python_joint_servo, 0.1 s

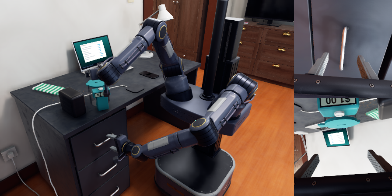R joints -29 49 -34 71 -56 107 -58, 481 -344 479, -41 -85 -31, 90 -43 0, 110. L joints 2 104 40 55 31 32 -38, 518 -260 112, 0 -97 -26, 1 -26 97, 65. Torso joints 366. Camera 1044 450 864, -66 -57 -49, -66 75 1
right.servo_j([-0.499, 0.854, -0.594, 1.241, -0.973, 1.862, -1.016])
right.gripper.move(0.110)
left.servo_j([0.042, 1.821, 0.690, 0.968, 0.544, 0.556, -0.671])
left.gripper.move(0.065)
torso.move(0.366)

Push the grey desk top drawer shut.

left.servo_j([0.138, 1.750, 0.680, 1.089, 0.534, 0.556, -0.692])
left.gripper.move(0.094)
